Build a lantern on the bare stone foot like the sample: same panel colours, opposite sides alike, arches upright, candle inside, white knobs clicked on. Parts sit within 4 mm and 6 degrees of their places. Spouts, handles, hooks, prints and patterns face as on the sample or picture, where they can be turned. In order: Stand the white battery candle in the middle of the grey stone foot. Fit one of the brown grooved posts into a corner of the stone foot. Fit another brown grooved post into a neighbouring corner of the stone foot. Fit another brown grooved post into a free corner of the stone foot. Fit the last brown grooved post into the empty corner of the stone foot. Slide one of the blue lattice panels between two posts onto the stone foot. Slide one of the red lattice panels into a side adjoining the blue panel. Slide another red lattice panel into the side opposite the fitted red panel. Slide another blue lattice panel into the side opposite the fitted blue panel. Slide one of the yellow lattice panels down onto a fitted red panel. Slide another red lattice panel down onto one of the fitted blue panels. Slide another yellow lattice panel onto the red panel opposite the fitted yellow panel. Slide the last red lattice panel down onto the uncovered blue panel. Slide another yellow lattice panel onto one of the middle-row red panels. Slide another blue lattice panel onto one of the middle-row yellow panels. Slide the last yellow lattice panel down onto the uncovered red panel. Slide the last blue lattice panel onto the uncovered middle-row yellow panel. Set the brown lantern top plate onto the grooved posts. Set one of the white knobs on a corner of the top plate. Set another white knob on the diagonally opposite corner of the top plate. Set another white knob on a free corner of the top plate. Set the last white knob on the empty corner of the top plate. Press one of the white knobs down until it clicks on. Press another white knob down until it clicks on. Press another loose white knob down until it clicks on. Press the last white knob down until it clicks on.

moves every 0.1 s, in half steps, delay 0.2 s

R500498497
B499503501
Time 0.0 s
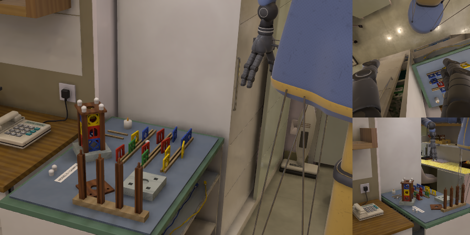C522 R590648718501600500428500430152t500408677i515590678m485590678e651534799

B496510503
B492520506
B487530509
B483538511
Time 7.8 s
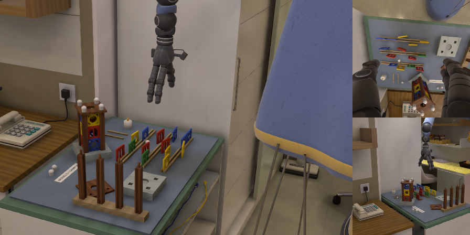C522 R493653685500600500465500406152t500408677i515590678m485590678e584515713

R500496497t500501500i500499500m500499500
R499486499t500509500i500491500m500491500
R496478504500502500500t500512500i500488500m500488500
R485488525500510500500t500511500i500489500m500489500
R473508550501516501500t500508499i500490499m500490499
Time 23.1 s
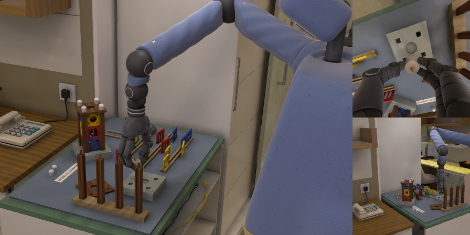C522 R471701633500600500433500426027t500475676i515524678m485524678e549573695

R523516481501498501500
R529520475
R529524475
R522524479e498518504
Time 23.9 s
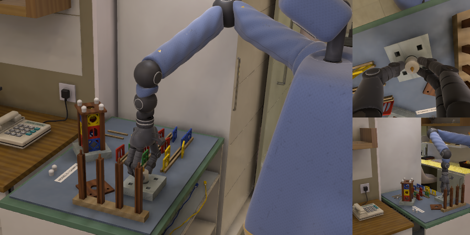C522 R478708627500600500433500426027t500475676i515524678m485524678e549578696

hold
hold
hold
hold
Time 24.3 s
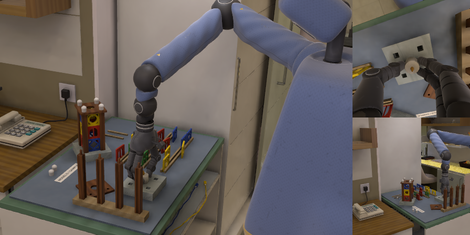C522 R478711627500600500433500426027t500475676i515524678m485524678e548580696

Rt500505499i500496499m500496499
Rt500499500i500499500m500499500
Rt500498500i500502500m500502500
R501494499t500498500i500503500m500503500
R501484499t500497500i500504500m500504500
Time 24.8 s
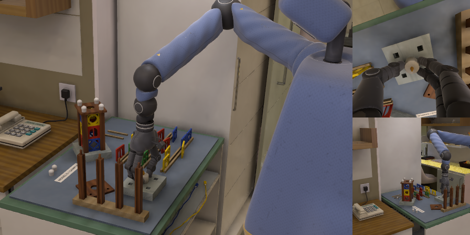C522 R478711627500600500433500426029t500473677i515524678m485524678e548579696

R500470497t500494500i500507500m500507500
R500444494
R500422492500496500500i500504500e516452496
R499404476500482500500e510438488
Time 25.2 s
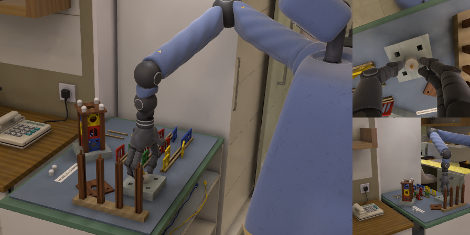C522 R478707627500600500433500426039t500468677i515530678m485530678e549578696

R497398453500464500500e498432474
R494402429501442499500e481430460
R493408411501424499500e469430447
R492412401501418499500e466430441
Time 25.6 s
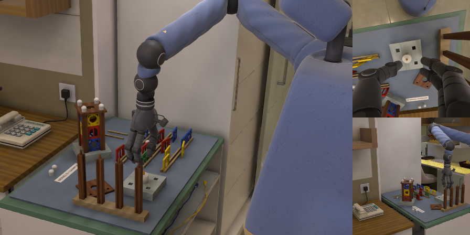C522 R478687621499600500448499414044t500466677i515532678m485533678e551565693

R492414401501418499500e468432440
R493418408500420500500e474436440
R494430415499428499500
R496470432499444499500
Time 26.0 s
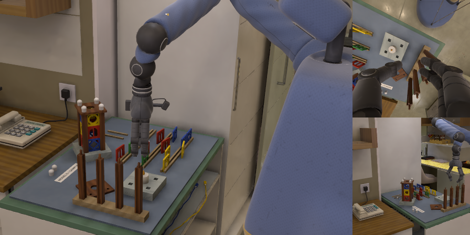C522 R476671603499600501499501400044t500466677i515532678m485533678e544549680

R494510450499458499500
R497528473500476500500
R500526489500492500500
R502516496
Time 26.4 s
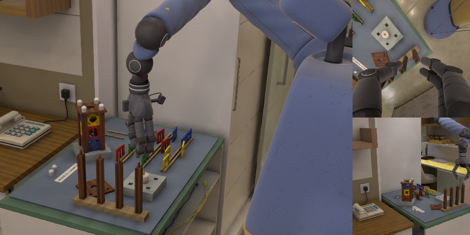C522 R475663589500600500542500409044t500466677i515532678m485533678e538542670

hold
hold
hold
hold
R502502496500510500500t500506500i500494500m500494500
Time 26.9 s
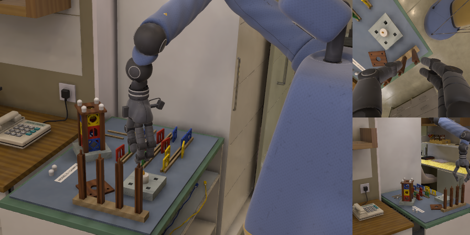C522 R475667588500600500545500411044t500466677i515532678m485533678e536544669

R506504495500520500500
R512506492500534500500i500494500m500494500e498510504
R513508491500546500500t500503499i500497499m500497499e497512506
R510520490500538500500t500501500i500499500m500498500
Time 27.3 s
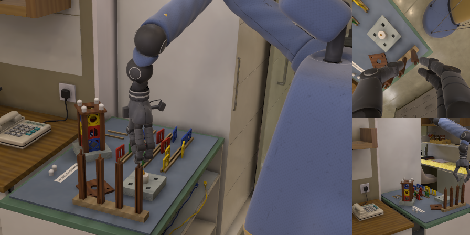C522 R476668587500600500536500407035t500471677i515528678m485528678e536545670

R504534493500522500500m500499500
R502548496500510500500
R500552497
R503544497
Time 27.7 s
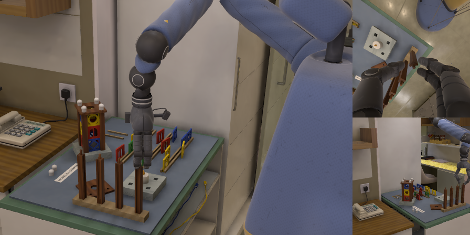C522 R477673586500600500514500401031t500472677i515526678m485526678e534549671

R503528497
R502514496
Re499500499
hold
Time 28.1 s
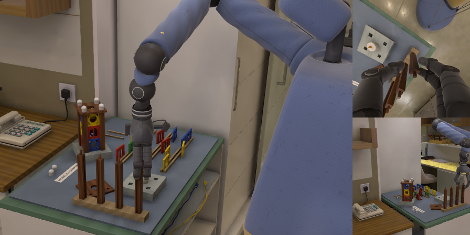C522 R478683586500600500513500401031t500472677i515526678m485526678e530556671

hold
hold
hold
hold
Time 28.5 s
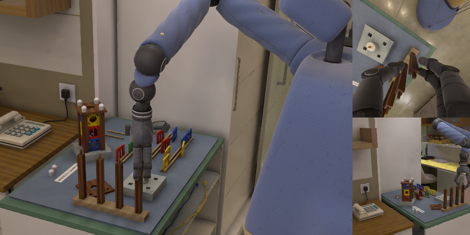C522 R478683586500600500513500401031t500472677i515526678m485526678e530555671

R499498496500492500500
R496500496500484500500
R495500494500472500500
R492500494500464500500
R492498494501470501500
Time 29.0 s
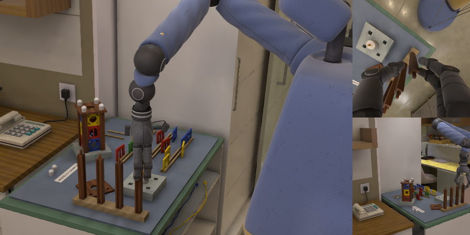C522 R477683586500600500518500402031t500472677i515526678m485526678e530555671

R495498494501480501500
R499498496500490500500
R500498497500496500500
hold
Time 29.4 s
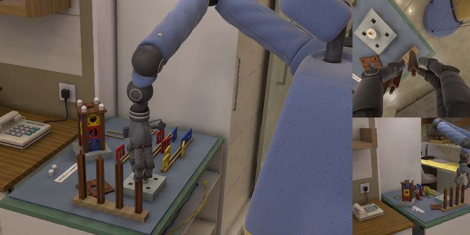C522 R476683585500600500539500408031t500472677i515526678m485526678e529554669

hold
hold
Rt500509500i500491500m500491500
Rt500503499i500497499m500497499
Rt500512496i500490497m500490497
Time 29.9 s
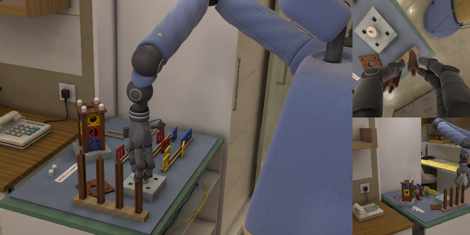C522 R476683585500600500541500409031t500473677i515526678m485526678e529554669

Rt500505500i500494500m500495500
Rt500502501i500497501m500497501
Rt500500501i500499500m500500501
Rt500511494i500492496m500492496
